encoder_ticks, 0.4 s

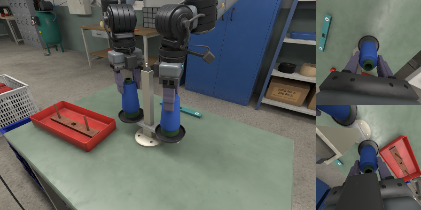R joints 24 -3 -21 57 -31 -79 -10, 507 -68 924, -1 0 -100, 87 -48 0, 51. L joints 25 -4 -16 54 -16 -79 -47, 534 99 923, 0 0 -100, 98 19 0, 51. Torso joints 682. Base. Camera 929 255 1171, -76 -38 -52, -45 90 -1
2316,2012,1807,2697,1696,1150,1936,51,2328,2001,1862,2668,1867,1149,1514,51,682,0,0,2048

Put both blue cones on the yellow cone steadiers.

2323,2014,1797,2674,1705,1168,1933,74,2334,2001,1857,2645,1871,1167,1513,74,682,0,0,2048
